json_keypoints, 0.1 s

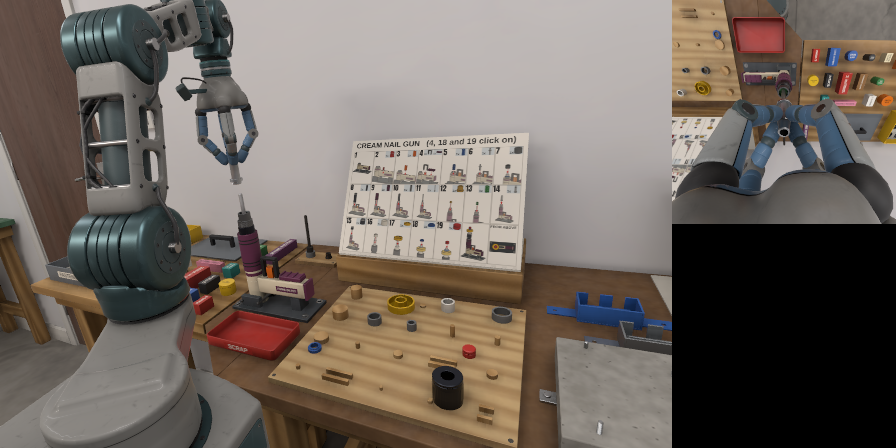R 542 163 345, 0 0 -100, 77 64 0, 13, tips 0 -16 158, 16 0 157, 0 16 158, -16 0 158. Base. Camera -156 -351 446, 88 37 -31, 35 -93 -11
{"arm": {"points": [542.0, 162.6, 465.3, 529.4, 152.2, 345.3, 554.6, 173.1, 345.3], "thumb": [0.0, -15.8, 157.6], "index": [16.2, 0.0, 157.1], "middle": [0.0, 15.9, 158.3], "ring": [-16.0, 0.0, 157.7]}, "base": [0.0, 0.0, 0.000]}

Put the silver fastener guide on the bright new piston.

{"arm": {"points": [543.1, 161.8, 461.2, 535.2, 155.4, 341.2, 551.0, 168.4, 341.2], "thumb": [0.0, -6.9, 153.6], "index": [5.3, 0.0, 151.9], "middle": [0.0, 1.1, 151.1], "ring": [-3.1, 0.0, 151.5]}}
